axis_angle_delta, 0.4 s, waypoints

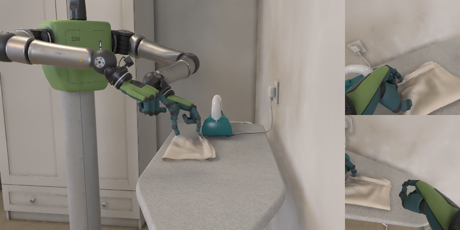R 716 -95 1005, 3 23 -97, 89 44 13, 0, tips 33 78 94, 29 110 121, 6 40 64, -10 37 59, -22 38 54. L 644 100 934, 35 -14 -93, -70 -69 -16, 37, tips 15 -12 125, 15 -83 125, 7 -44 74, -10 -40 66, -21 -39 60. Camera 1581 -724 1219, -76 62 -18, 63 78 -1

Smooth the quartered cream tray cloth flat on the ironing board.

right position: -0.2 -0.2 0.0; rotation: 0.20 0.96 0.19 0.2; thumb: 0.0 0.1 0.0; index: 0.0 0.0 0.1; middle: 0.0 -0.1 0.1; ring: 0.0 0.0 0.1; little: 0.0 0.0 -0.1
left position: -0.4 -0.2 -0.5; rotation: -0.62 0.73 0.28 3.0; gripper: 2.9; thumb: 0.0 -0.4 0.0; index: 0.0 0.7 0.0; middle: 0.0 0.0 0.0; ring: 0.0 0.0 0.0; little: 0.0 0.0 0.0
